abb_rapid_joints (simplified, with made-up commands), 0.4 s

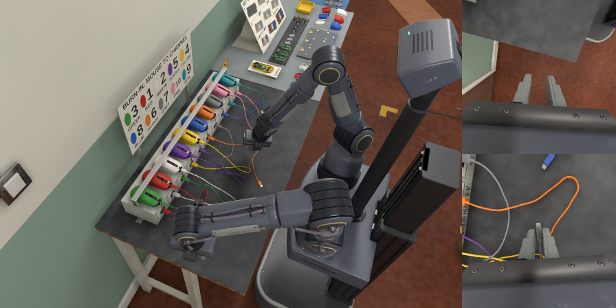R joints -46 40 -32 122 -38 19 119, 422 -131 60, 29 -14 -95, -88 -44 -20, 13. L joints 12 7 -17 94 -11 72 -105, 372 426 237, 1 -9 -100, -98 -19 0, 26. Torso joints 498. Base. Camera 147 739 1187, 24 -57 -79, -91 -41 2
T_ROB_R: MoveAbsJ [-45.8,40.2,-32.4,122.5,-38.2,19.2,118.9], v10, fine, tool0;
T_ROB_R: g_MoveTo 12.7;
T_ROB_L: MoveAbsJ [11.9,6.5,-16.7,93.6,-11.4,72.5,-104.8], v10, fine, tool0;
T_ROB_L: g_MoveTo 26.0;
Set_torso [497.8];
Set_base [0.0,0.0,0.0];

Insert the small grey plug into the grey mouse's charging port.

T_ROB_R: MoveAbsJ [-36.4,25.4,-24.2,114.5,-33.1,40.5,92.0], v300, fine, tool0;
T_ROB_R: g_MoveTo 0.0;
T_ROB_L: MoveAbsJ [11.9,6.7,-16.7,93.5,-11.4,72.5,-104.8], v10, fine, tool0;
Set_base [0.0,-0.1,0.0];
